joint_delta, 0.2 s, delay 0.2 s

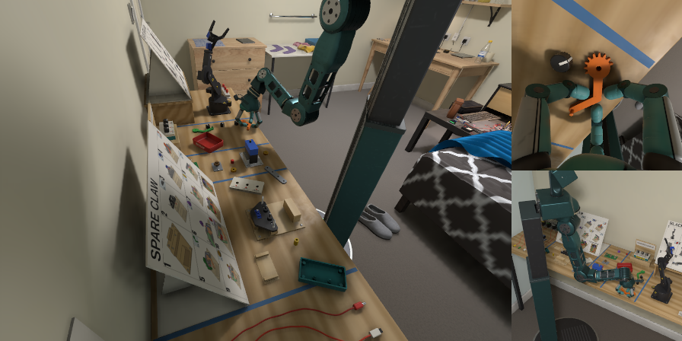R joints 33 6 104 39 -97 114, 407 -131 -2, 0 0 -100, -74 -68 0, 25, tips 0 -21 136, 18 10 136, -18 11 136. Torso joints 670. Base. Camera 13 814 565, 27 -72 -64, -92 -38 5

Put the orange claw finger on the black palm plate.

R500500499500500500487t500507500i493496500m507496500 B500500500
